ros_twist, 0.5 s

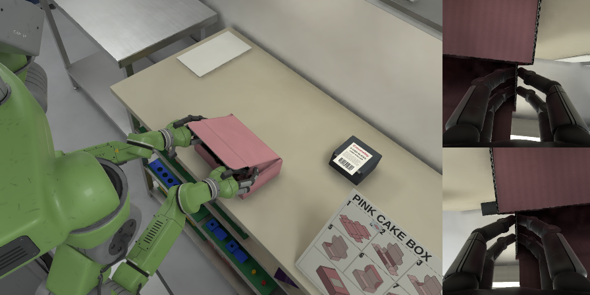R 537 -106 991, 94 1 -33, 2 100 8, 0, tips 18 -7 146, 18 7 146, -18 7 146, -18 -7 146. L 531 122 993, 95 3 -32, -6 99 -8, 0, tips 18 7 146, 18 -6 146, -18 -7 146, -18 7 146. Base. Camera 59 -562 1958, 38 48 -79, 80 -60 2

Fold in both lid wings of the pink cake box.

right_twist: {linear: {x: -0.020, y: -0.003, z: 0.011}, angular: {x: -0.07, y: 0.00, z: 0.04}}
right_gripper: {position: 0.003}
right_thumb: {thumb_x: 0.000, thumb_y: -0.030, thumb_z: 0.013}
right_index: {index_x: 0.000, index_y: 0.043, index_z: 0.017}
right_middle: {middle_x: 0.000, middle_y: 0.038, middle_z: 0.018}
right_ring: {ring_x: 0.000, ring_y: -0.042, ring_z: 0.016}
left_twist: {linear: {x: -0.018, y: 0.001, z: 0.010}, angular: {x: 0.07, y: 0.02, z: -0.03}}
left_gripper: {position: 0.003}
left_thumb: {thumb_x: 0.000, thumb_y: 0.033, thumb_z: 0.014}
left_index: {index_x: 0.000, index_y: -0.041, index_z: 0.017}
left_middle: {middle_x: 0.000, middle_y: -0.042, middle_z: 0.019}
left_ring: {ring_x: 0.000, ring_y: 0.042, ring_z: 0.019}
cmd_vel: {linear: {x: 0.000, y: 0.000}, angular: {z: 0.000}}
